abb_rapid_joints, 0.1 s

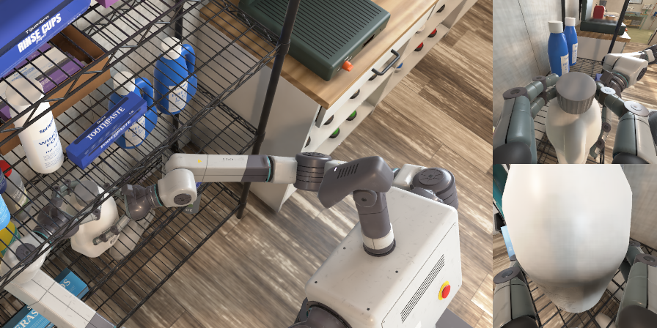R joints 86 -6 -55 59 -130 28 -99, 803 291 109, 56 76 -32, 81 -59 0, 121, tips 0 -74 145, 12 66 146, -12 64 147. L joints 80 37 -13 59 -73 90 -161, 806 300 238, 26 -92 -29, -96 -27 0, 49, tips 0 35 145, 12 -31 146, -12 -32 146. Torso joints 18. Camera 205 648 1517, 25 -45 -85, -75 -65 12
T_ROB_R: MoveAbsJ [85.7,-5.7,-55.1,58.8,-130.0,28.1,-99.1], vmax, fine, tool0;
T_ROB_R: g_MoveTo 121.2;
T_ROB_R: Set_thumb [0.0,-73.7,144.8];
T_ROB_R: Set_index [11.5,65.7,146.4];
T_ROB_R: Set_middle [-11.5,63.7,146.7];
T_ROB_L: MoveAbsJ [80.2,37.3,-13.1,58.7,-72.8,89.9,-161.2], vmax, fine, tool0;
T_ROB_L: g_MoveTo 48.9;
T_ROB_L: Set_thumb [0.0,34.8,144.9];
T_ROB_L: Set_index [11.5,-30.8,146.3];
T_ROB_L: Set_middle [-11.5,-31.8,146.2];
Set_torso [18.4];

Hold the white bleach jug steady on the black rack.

T_ROB_R: MoveAbsJ [85.7,-5.8,-55.1,58.8,-130.1,28.1,-99.0], vmax, fine, tool0;
T_ROB_R: g_MoveTo 106.1;
T_ROB_R: Set_thumb [0.0,-60.2,147.8];
T_ROB_R: Set_index [11.5,56.7,147.9];
T_ROB_R: Set_middle [-11.5,56.2,148.2];
T_ROB_L: MoveAbsJ [79.3,37.6,-12.7,59.9,-72.9,88.8,-160.4], vmax, fine, tool0;
T_ROB_L: g_MoveTo 34.0;
T_ROB_L: Set_thumb [0.0,6.2,135.9];
T_ROB_L: Set_index [11.5,-9.1,140.3];
T_ROB_L: Set_middle [-11.5,-9.3,140.3];
